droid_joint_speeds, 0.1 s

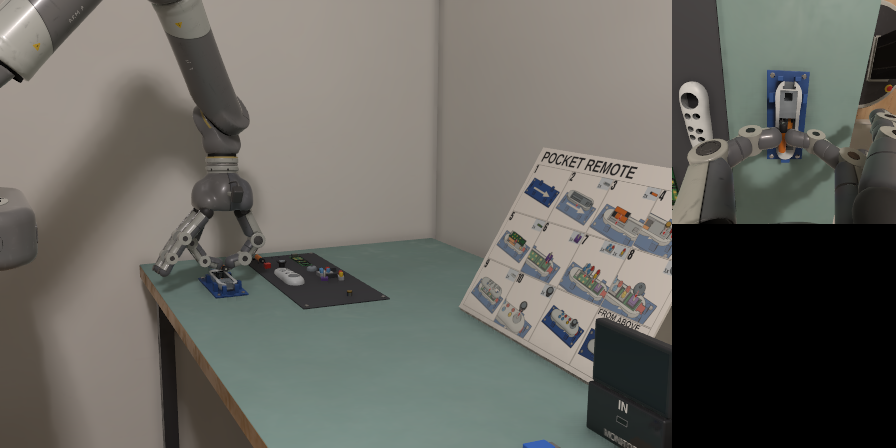R joints -3 38 27 111 -45 52 -141, 503 185 36, -6 -12 -99, -100 6 5, 3, tips 0 -15 158, 30 114 166, 0 11 160, -30 113 166. Torso joints 713. Camera 79 -1279 404, 40 90 -19, 91 -41 -1

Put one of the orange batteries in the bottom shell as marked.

[-0.01, 0.05, -0.02, 0.01, -0.02, -0.06, 0.05, 1.00, 0.000, 0.000, 0.000, 0.000, 0.000, 0.000, 0.000, 0.000, 0.000, 0.000, 0.000, 0.000, 0.000]
